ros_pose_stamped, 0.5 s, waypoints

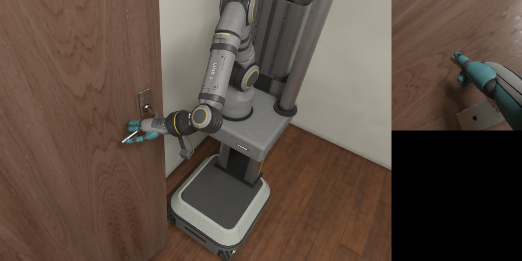R 452 -80 962, 2 -44 -90, 43 -81 40, 0, tips 54 80 67, 19 67 88, 4 71 93. Camera 848 348 1583, -59 -38 -71, -58 81 5
pose: {position: {x: 0.4521, y: -0.0800, z: 0.9620}, orientation: {x: 0.950, y: 0.219, z: -0.039, w: 0.221}}
gripper: {position: 0.0000}
thumb: {thumb_x: 0.0540, thumb_y: 0.0800, thumb_z: 0.0672}
index: {index_x: 0.0194, index_y: 0.0674, index_z: 0.0880}
middle: {middle_x: 0.0039, middle_y: 0.0705, middle_z: 0.0932}

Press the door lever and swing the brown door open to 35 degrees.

pose: {position: {x: 0.4897, y: 0.0098, z: 0.9778}, orientation: {x: 0.952, y: 0.190, z: 0.039, w: 0.239}}
thumb: {thumb_x: 0.0544, thumb_y: 0.0799, thumb_z: 0.0676}
index: {index_x: 0.0194, index_y: 0.0664, index_z: 0.0880}
middle: {middle_x: 0.0040, middle_y: 0.0704, middle_z: 0.0931}
